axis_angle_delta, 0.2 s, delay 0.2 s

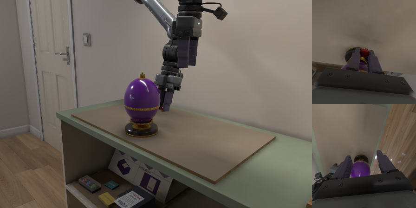R 218 -176 273, 0 0 -100, -87 -50 0, 70. L 278 8 86, -25 -5 -97, 17 -98 0, 25. Base. Camera -273 -695 335, 57 78 -26, 81 -59 2

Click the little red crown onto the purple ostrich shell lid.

right position: 0.0 0.0 0.0
left position: -2.1 -0.1 9.6; rotation: 0.28 0.95 -0.16 0.3; gripper: 2.1
base: 0.0 0.0 0.0
